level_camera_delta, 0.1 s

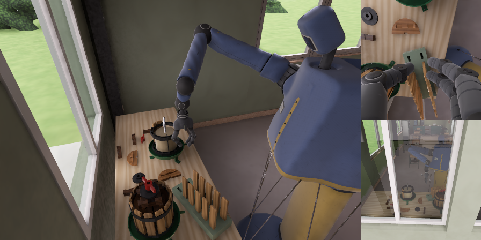R -4 749 932, 1 100 0, 95 -1 30, 25, tips 0 -25 177, 15 23 178, -15 23 178. Base. Camera 1095, -2 54 84, 100 4 0

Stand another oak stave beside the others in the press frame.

R530514452499489501501t500500500i500500500m500500500 B500500500
